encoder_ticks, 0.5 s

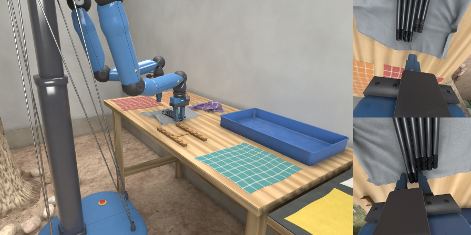R joints -18 10 85 0 -95 -76, 477 -86 15, 0 0 -100, 100 8 0, 31. L joints -14 7 98 0 -106 -73, 468 122 71, 0 1 -100, -100 -7 0, 0. Torso joints 735. Base. Camera -263 -1201 478, 52 79 -32, 84 -54 1
1843,2159,3016,2049,968,1178,31,1892,2133,3166,2043,844,1223,0,735,0,0,2048

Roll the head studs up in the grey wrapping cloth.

1843,2160,3016,2049,967,1178,25,1892,2133,3166,2043,844,1223,0,735,0,0,2048
